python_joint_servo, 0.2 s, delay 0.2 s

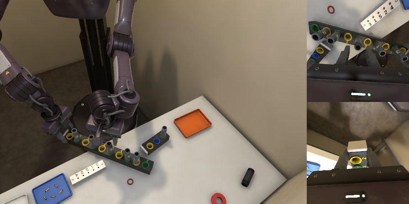R joints 63 14 -81 61 -65 -17 58, 549 -2 31, 8 23 -97, -94 34 0, 45. L joints 49 -6 19 49 -76 -109 -123, 623 183 129, 0 0 -100, -17 -99 0, 40. Torso joints 816. Camera 1006 301 820, -64 5 -77, -1 100 7
right.servo_j([1.094, 0.236, -1.411, 1.066, -1.140, -0.301, 1.013])
right.gripper.move(0.045)
left.servo_j([0.848, -0.099, 0.339, 0.849, -1.335, -1.896, -2.150])
left.gripper.move(0.040)
torso.move(0.816)

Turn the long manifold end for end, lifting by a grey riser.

right.servo_j([1.093, 0.239, -1.411, 1.070, -1.136, -0.302, 1.015])
right.gripper.move(0.035)
left.servo_j([0.805, -0.025, 0.172, 0.831, -1.223, -1.720, -2.194])
